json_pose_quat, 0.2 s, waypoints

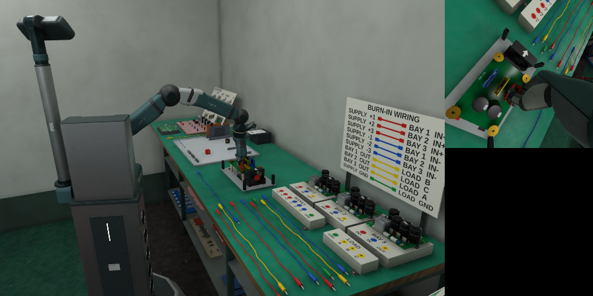R 236 -573 909, 57 19 -80, -80 -10 -60, 0, tips 40 57 113, 20 42 119, 6 35 74. Base. Camera -1343 -415 1527, 94 -5 -33, -6 -100 -3
{"arm": {"position": [0.236, -0.573, 0.909], "rotation": [0.271, -0.721, 0.616, -0.166], "gripper": 0.000, "thumb": [0.040, 0.057, 0.113], "index": [0.020, 0.042, 0.119], "middle": [0.006, 0.035, 0.074]}, "base": [0.000, 0.000, 0.000]}

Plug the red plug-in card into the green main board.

{"arm": {"position": [0.236, -0.572, 0.904], "thumb": [0.028, 0.055, 0.116], "index": [0.020, 0.043, 0.119], "middle": [0.005, 0.035, 0.074]}}
